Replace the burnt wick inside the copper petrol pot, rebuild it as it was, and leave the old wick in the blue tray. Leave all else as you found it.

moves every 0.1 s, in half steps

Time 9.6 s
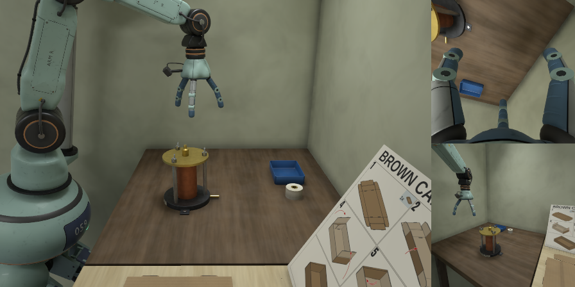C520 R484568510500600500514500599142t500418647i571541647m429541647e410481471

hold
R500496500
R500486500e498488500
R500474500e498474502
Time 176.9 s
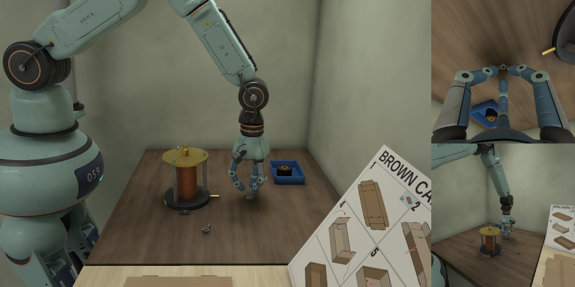C520 R521609453499600500447500585023t500480646i517510646m484510647e466479459

hold
R500500500
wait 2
R500522500500502500500
R500542500500504500500
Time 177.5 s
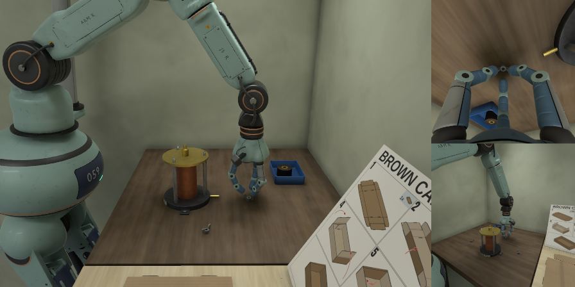C520 R521611453499600500448500586023t500480646i517510646m484510647e467481459

R500542500
R500528500
R500512500
R498504500
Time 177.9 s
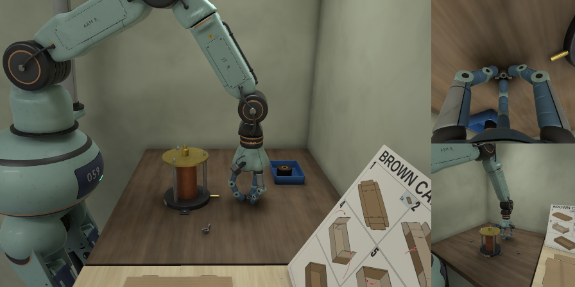C520 R521617453500600500449500586023t500481646i517510646m484510646e469485458

Rm499499500
Rt500500501
Rt500504501i496498501m503497501
hold
Rt500505500m504498500
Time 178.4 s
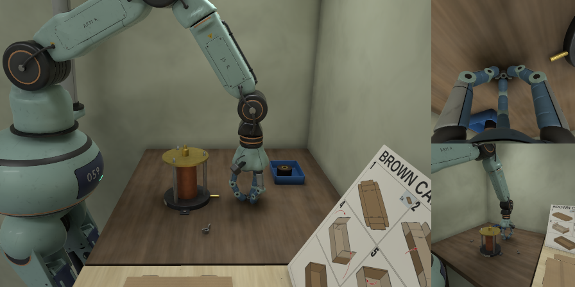C520 R521617452500600500449500586018t500483647i515509647m485508647e469484458

Rt500502499i497498499m503499499
R500504500t500504498i495497497m506497497
R500496500i495497498
R500480500t500503499
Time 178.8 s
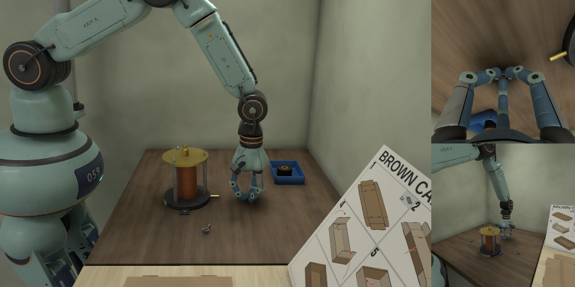C520 R521616452499600500449500586011t500487646i512506646m488507646e469484458

R500450500500496500500i497499499
R498422500500488500500i497500499
R492398501500478500500
R486382501500470500500
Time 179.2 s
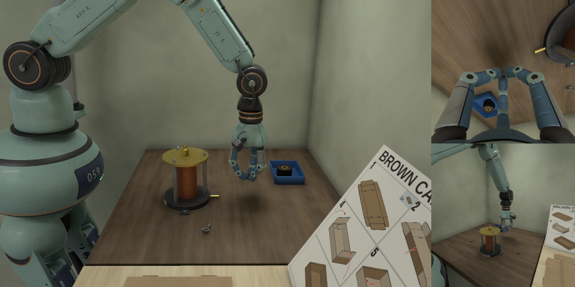C520 R520597453500600500439500579011t500487646i512506646m488507646e462473459

R474376502500458500500
R460384503500448502500
R437404505500444502500
R415430507500446502500
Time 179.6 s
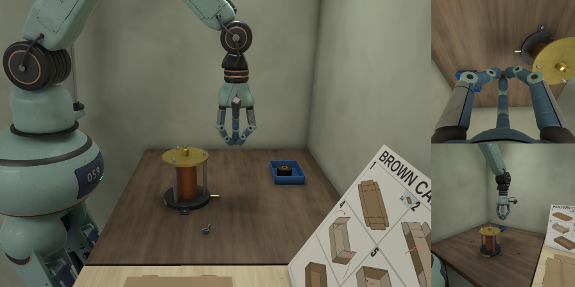C520 R509574454500600500414500551011t500487646i512506646m488507646e445456461

R403470508500456502500
R403504508500464502500i496501498
R435532505502476502500
R468544501502484502500i496501499
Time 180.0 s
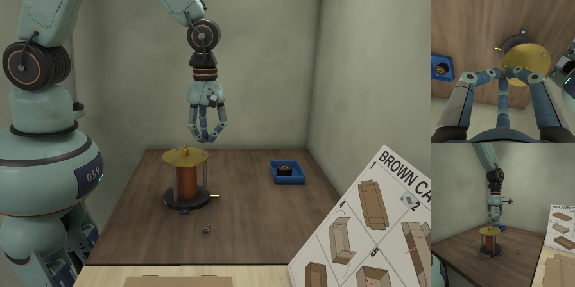C520 R492575455500600500405500530011t500487646i511506646m488507646e434448462

R490532499i497500499
hold
hold
hold
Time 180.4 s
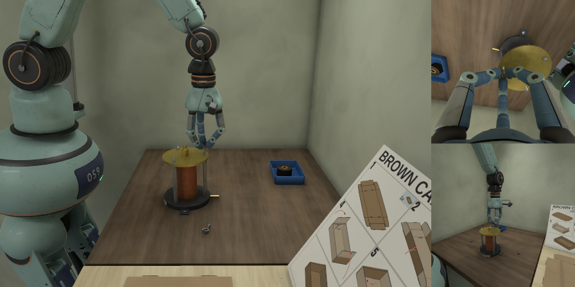C520 R491579455499600500404499527011t500487646i511506646m488507646e436449461

hold
hold
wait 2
R500510500
R502520500
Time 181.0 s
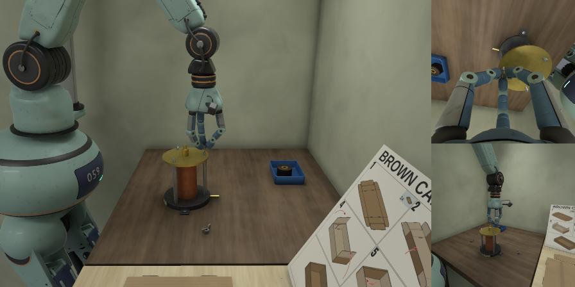C520 R491579455499600500404499527011t500487646i511506646m488507646e436450461

R502524500
R502520500
R500510500
hold
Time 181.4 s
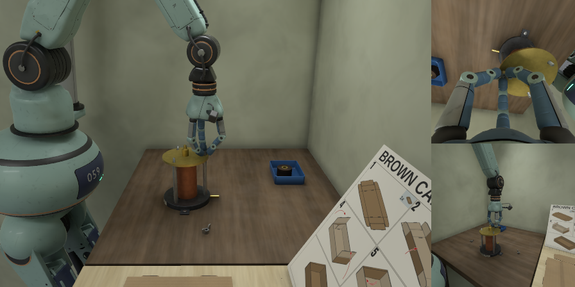C520 R491584455499600500404499527011t500487646i512507646m488507646e439452461

hold
R500500500t500501500i498500500m502499499
Rt500501500i499500500m501500500
Rt500499500i501500500m499500500
R498502502
R498504504500526500500
R498502502500574500500i500501500
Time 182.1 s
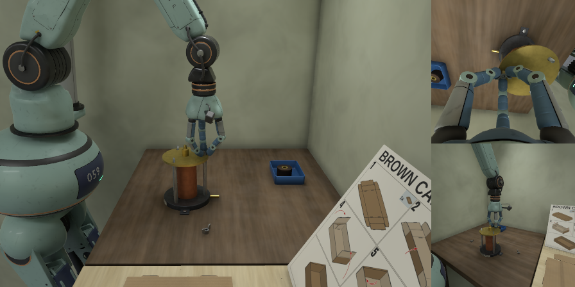C520 R491584455499600500409499541013t500486646i514505646m487507646e439452461

R500502502498608500500m501500500
R500502502498618500500i498503500
R500500502500618500500
R500500502500620500500i497504500
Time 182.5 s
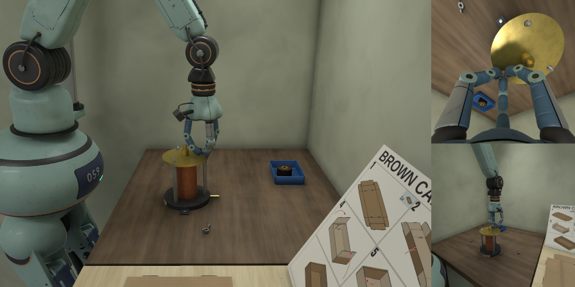C520 R491584455500600500474500597013t500486646i514505646m487507646e439452461

R500500502500618500500
R500500500500618500500
R502500500500618500500i497505500
R502500502500618500500
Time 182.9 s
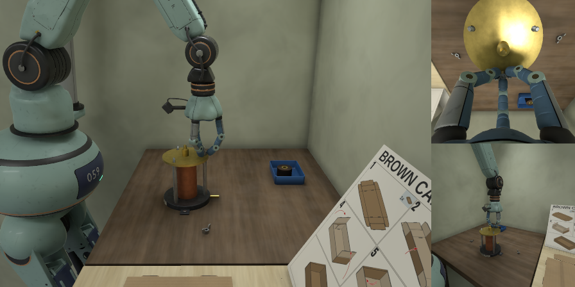C520 R491584455500600500551500586013t500486646i513506646m487507646e439451461

R502500500500618500500
R502500500500616500500
R502500500500616500500
R502500500500620500500
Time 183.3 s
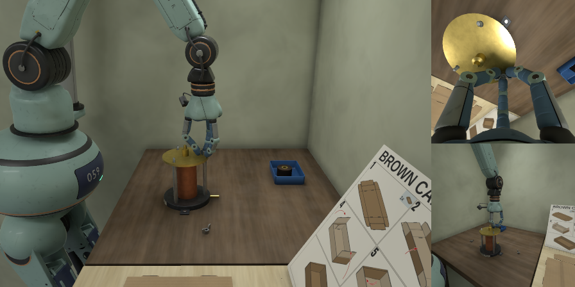C520 R491584456500600500600500504013t500486646i513507646m487507646e439451461

R502500498500620500500i497504499
R502500498500618500500m500500499
R502500498500618500500
R502500498500620500500
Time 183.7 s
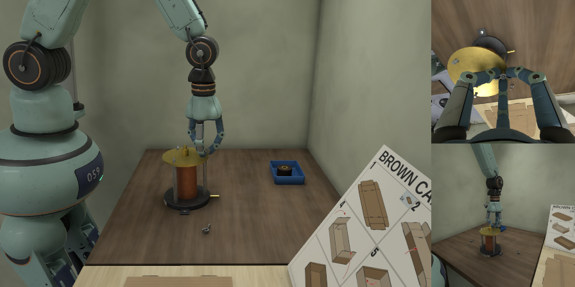C520 R491584456500600500565500424013t500486646i513507646m487507646e439452461

R500500498500620500500
R500500498500618500500i497504500m501500500
R500500498500620500500
R498500498500618500500
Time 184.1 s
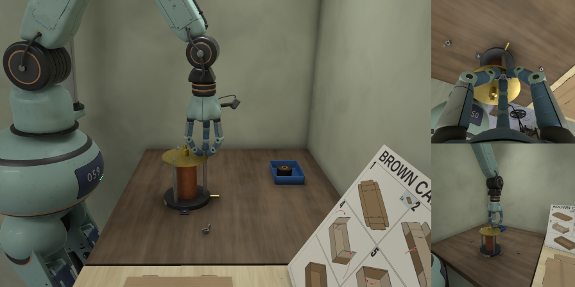C520 R491584456500600500481500402013t500486646i512507646m487508646e439452461

R498488498500590500500
R498468500500544502500m501499500
R498466500500486500500
R496482500500430500500
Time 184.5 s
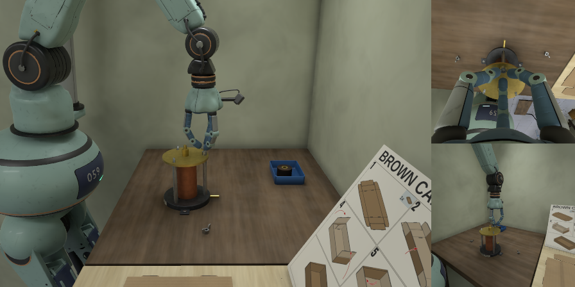C520 R491579456500600500466501406013t500486646i510511646m487507646e436449462

R500496500500398500500i500498500
R502500500500388500500t500499500i502497500m499501500
R500500500500390500500i503497501
R498500500500388500500t500498501
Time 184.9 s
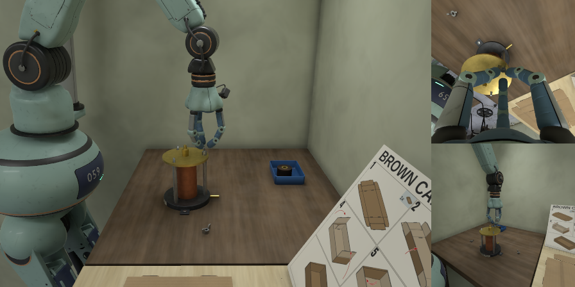C520 R491579456500600500547500412014t500485646i512508646m487507646e435449462

R500500500500388500500
R500500500500390500500i501500500
R500500500500388500500m500500501
R500500500500386500500
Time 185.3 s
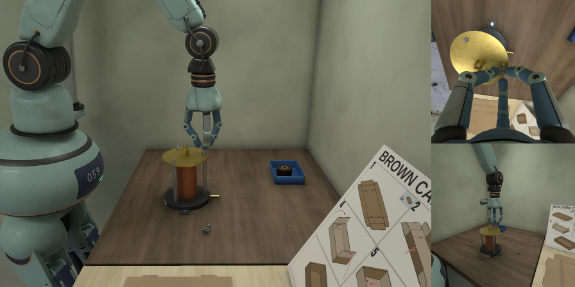C520 R491579456500600500597500477015t500484647i513508646m486508647e435449462

R500500500500390500500
R500502500500388500500
R500500500500390500500
R500500500500388500500
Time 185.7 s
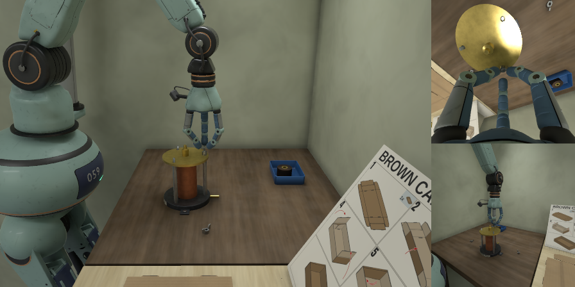C520 R491579456500600500582500557015t500484647i514508646m486508647e435449462

R500500500500390500500
R500500500500388500500
R500500500500388500500
R500500500500388500500
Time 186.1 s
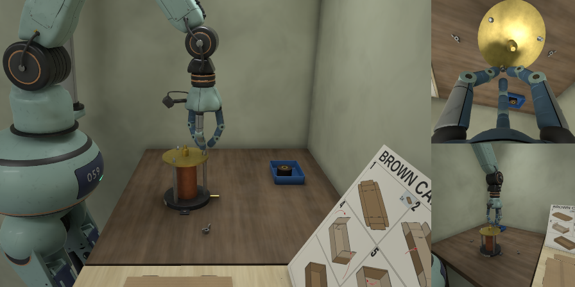C520 R491579456500600500511500599015t500484647i514508646m486508647e435449462

R500500500500388500500
R500500500500388500500
R500500500500412500500
R500500500500458500500
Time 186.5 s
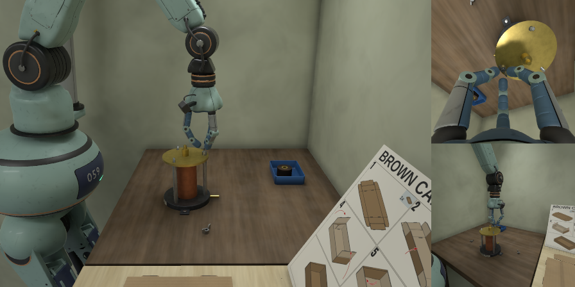C520 R491579456500600500444500583015t500484647i514508646m487508647e435449462

hold
hold
R500512500500502500500
R500524500
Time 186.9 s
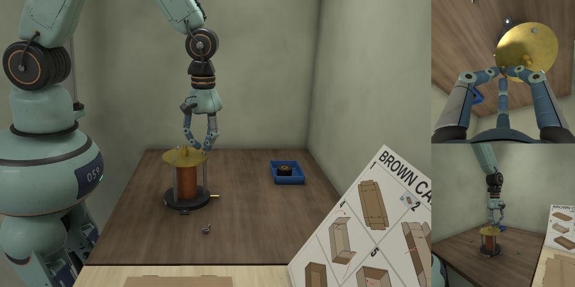C520 R491580456500600500443500582015t500484647i514508646m486508647e436450462

R500526500500502500500
R500522500500510500500
R500512500500550500500
R498502500500594500500
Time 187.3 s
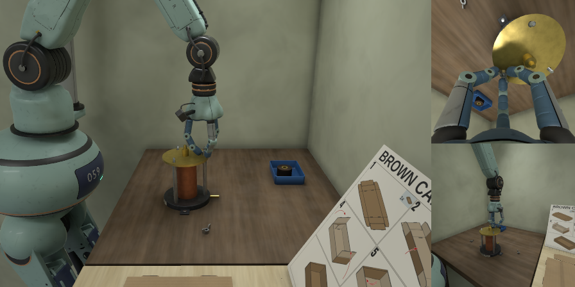C520 R491584456500600500458500591016t500484647i514508646m486508647e439452461

R498500500500614500500
R498500500500618500500
R498500500500618500500t500501499
R500500500500620500500
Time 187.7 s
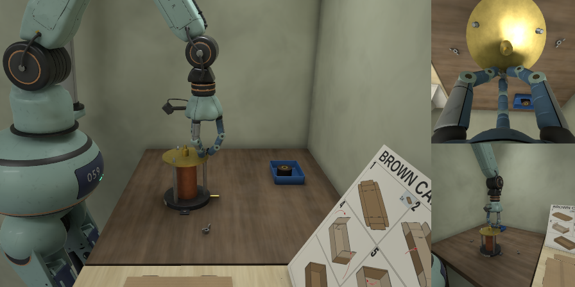C520 R491584455500600500553500585016t500484647i514508646m486508647e439451461

R500500502500618502500
R500500502500618502500
R500500502500618500500
R500500500500618500500
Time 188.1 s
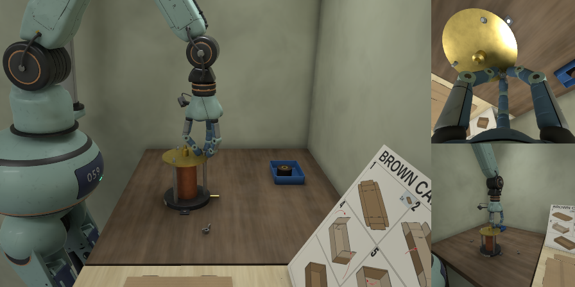C520 R491584455500600500599500512017t500483647i514508646m486510648e439452461

R498500500500618500500t500502500
R498500502500620500500m501497498
R498500502500620500500
R498500502500618500500t500503499m500492498
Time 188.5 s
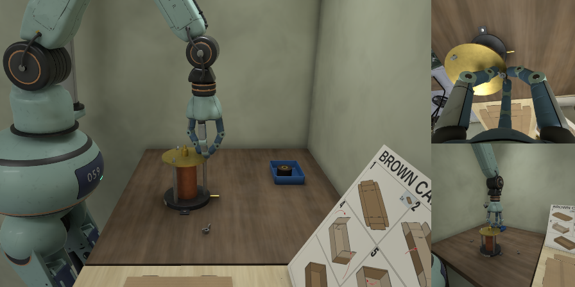C520 R491584455500600500579500438019t500483647i514508646m488516647e439452461

R498500502500618500500m500491499
R500500502500618500500t500502499m501491498
R500500502500620500500m501490498
R500500502500620500500m501489498
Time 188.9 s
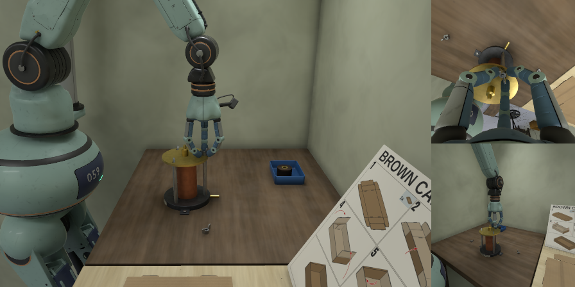C520 R491584455500600500490500401017t500485646i514508646m486513647e439451461

R500500502500616500500m501489497
R502500502500620500500m502488497
R502500500500620500500t500500499m501497499
R502496498500610500500m500504501
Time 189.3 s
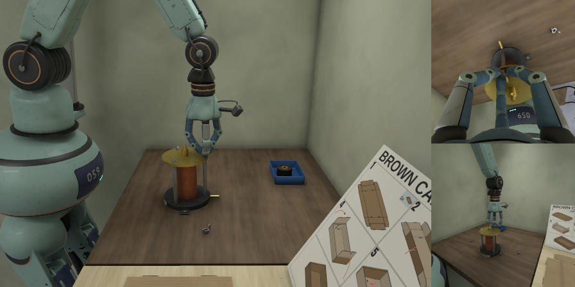C520 R491584456500600500416500445013t500485646i514508646m487502645e439452461

R502480498500568500500t500499500m500506502
R502464500500518500500
R500472500500456500500
R498490500500410500500
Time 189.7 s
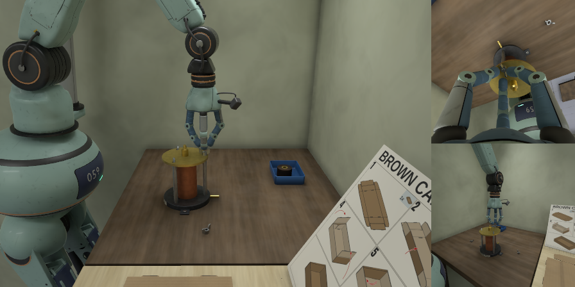C520 R491579456500600500414500450015t500484646i514508646m487507646e436449462

R500500500500392500500
R500500500500388500500
R500500500500390500500
R500500500500388500500
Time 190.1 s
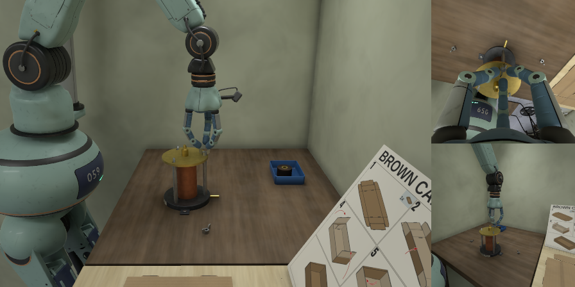C520 R491579456500600500478500402015t500484646i514508646m487508647e435449462

R500500500500388500500
R500500500500386500500
R500500500500386500500
R500500500502388500500
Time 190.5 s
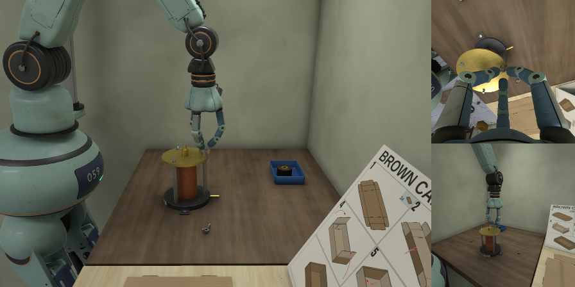C520 R491579456500600500559500419015t500484646i514508646m487508647e435449462

R500500500502388500500
R500502500500390500500
R500502500500388500500
R500500500500390500500
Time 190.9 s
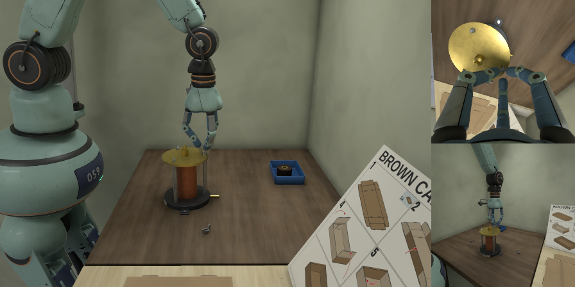C520 R491579456500600500600500491015t500484646i514508646m487508647e436449462

R500498500500388500500
R500500500500388500500
R500500500500390500500
R500500500500388500500
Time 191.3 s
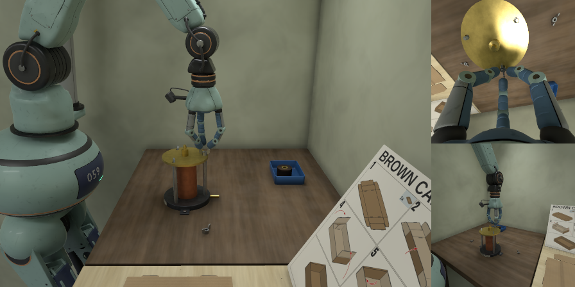C520 R491579456500600500565500576015t500484646i514508646m487508647e436449462

R500500500500388500500
R500500500500396500500
R500500500500434500500
hold
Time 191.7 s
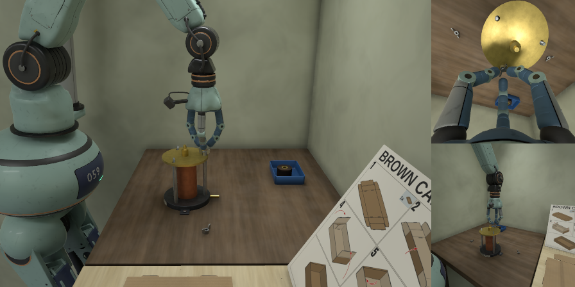C520 R491579456500600500510500600015t500484646i514508646m487508647e436449462

R500500500500496500500
hold
hold
R500512500
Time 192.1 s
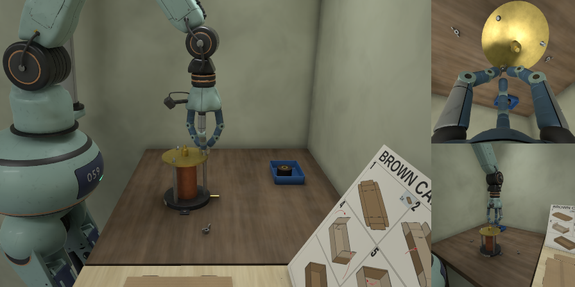C520 R491579456500600500509500600015t500484646i514508646m487508647e436449462

R500524500500498500500
R500526500
R500520500500508500500
R500512500500550500500m499500500
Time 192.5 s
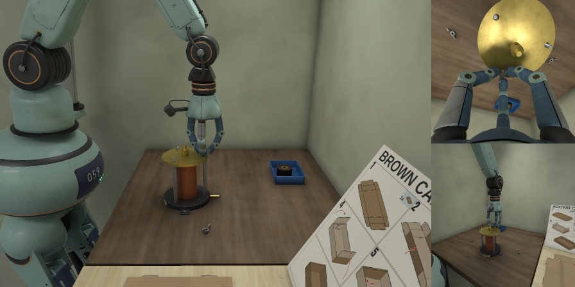C520 R491584456499600500511500599015t500484646i514508646m487508647e439451461

R500504500500594500500
R500500498500614500500
R500500498500616500500m499497500
R500500498500618500500
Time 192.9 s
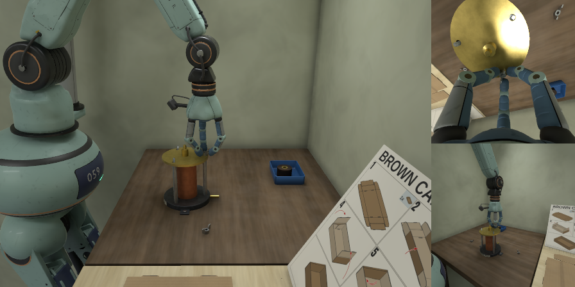C520 R491584456500600500585500553016t500484646i514508646m487510647e439452461

R498500500500618500500m498496500
R498500500500618500500
R498500500500618502500m498496500
R498500500500618502500m498496500
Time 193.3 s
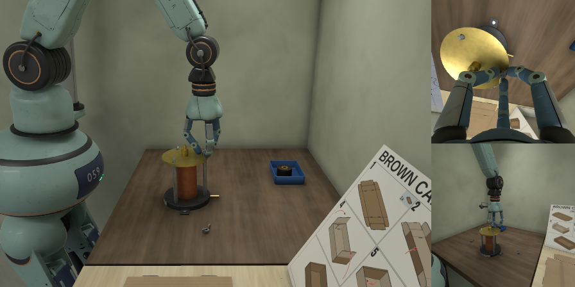C520 R491584456500600500594500466016t500484646i514508646m486509647e439452461

R498500500500618500500m499495500
R498500500500616500500
R498500500500616500500
R498500500500618500500
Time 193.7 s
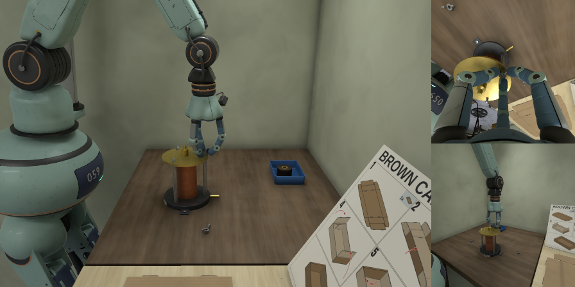C520 R491584455500600500534500406016t500484646i514508646m486508647e439452461

R498500502500620500500
R500500502500620502500
R500500502500618502500
R500500502500618500500m499496499
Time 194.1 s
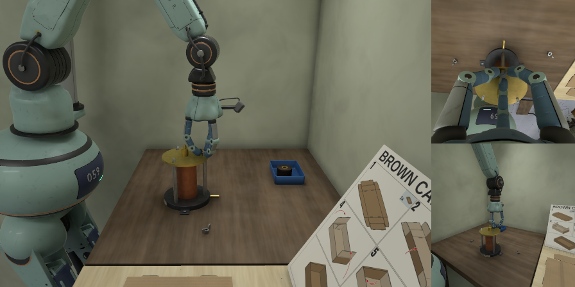C520 R491584455499600500447500415016t500484646i514508646m486508647e439452461

R500496502498610500500
R500480502500570500500
R502464502500518500500
R502470500500454500500
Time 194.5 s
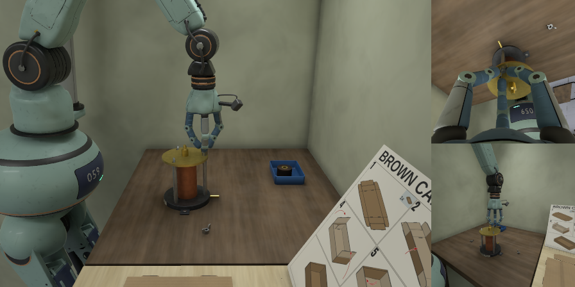C520 R491580455500600500418500443016t500484646i514508646m485506647e436450462

R500490500500406500500m501500499
R500500500500388500500m501503500
R500500500500384500500
R500500500500386500500
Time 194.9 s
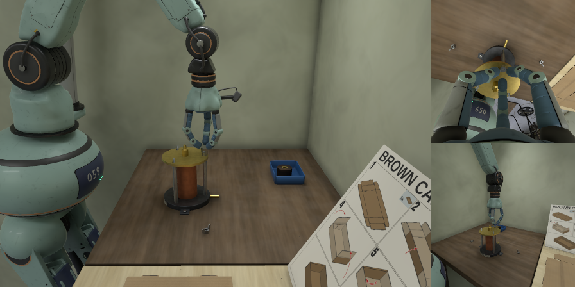C520 R491579456500600500493500400015t500484646i514508646m486507646e436449462

R500500500502382500500
R500500500502384500500
R500500500500384500500
R500500500500386500500
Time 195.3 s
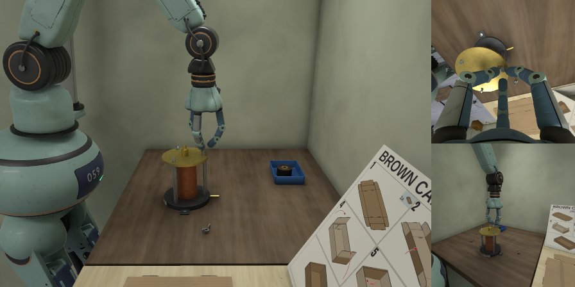C520 R491579455500600500564500423015t500484646i514508646m486507646e436449462

R500500500500382500500
R500500500500384500500
R500500500500384500500
R500500500500384500500
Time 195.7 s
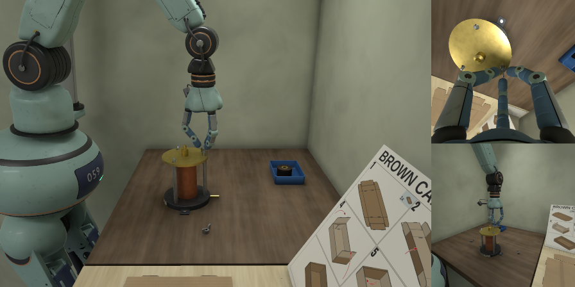C520 R491579456500600500599500512015t500484646i514508646m486507646e435449462

R500500500500384500500
R500500500500384500500
R500500500500384500500
R500500500500384500500
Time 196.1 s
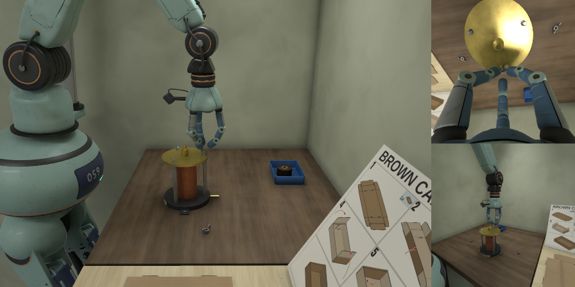C520 R491579456500600500554500584015t500484646i514508646m486507646e435449462

R500500500500384500500
R500500500500384500500
R500500500500386500500
R500500500500382500500
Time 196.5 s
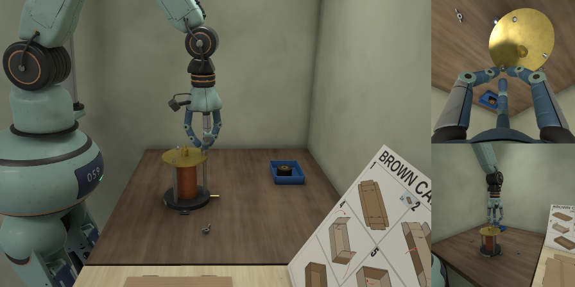C520 R491579456500600500481500598015t500484646i514508646m486507646e435449462

R500500500500382500500
R500500500500384500500
R500500500500392500500
R500500500500434500500
